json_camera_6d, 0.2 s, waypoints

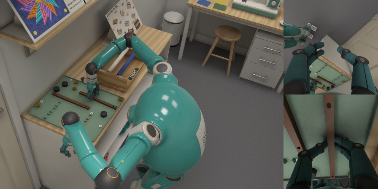R -310 17 1923, -8 71 70, 44 -61 66, 12, tips 0 -14 145, 12 15 146, -12 15 146. L -305 270 1385, -8 71 70, -96 13 -24, 33, tips 0 26 145, 12 -25 146, -12 -25 146. Base. Camera 1403, 8 -71 -70
{"right": {"position": [-0.310, 0.017, 1.923], "rotation": [-0.894, -0.362, 0.264, 0.441, -0.606, 0.662], "gripper": 0.012, "thumb": [0.000, -0.014, 0.145], "index": [0.012, 0.015, 0.146], "middle": [-0.012, 0.015, 0.146]}, "left": {"position": [-0.305, 0.270, 1.385], "rotation": [0.263, 0.691, -0.673, -0.962, 0.132, -0.241], "gripper": 0.033, "thumb": [0.000, 0.026, 0.145], "index": [0.012, -0.025, 0.146], "middle": [-0.012, -0.025, 0.146]}, "base": [0.000, 0.000, 0.000]}

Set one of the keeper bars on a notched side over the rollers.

{"right": {"position": [-0.306, -0.004, 1.905], "rotation": [-0.894, -0.363, 0.263, 0.441, -0.605, 0.663], "gripper": 0.000, "thumb": [0.000, 0.010, 0.132], "index": [0.012, -0.003, 0.139], "middle": [-0.012, -0.005, 0.138]}, "left": {"position": [-0.304, 0.270, 1.385], "rotation": [0.263, 0.692, -0.673, -0.962, 0.132, -0.241], "gripper": 0.034, "thumb": [0.000, 0.026, 0.145], "index": [0.012, -0.025, 0.146], "middle": [-0.012, -0.025, 0.146]}, "base": [0.000, 0.000, 0.000]}
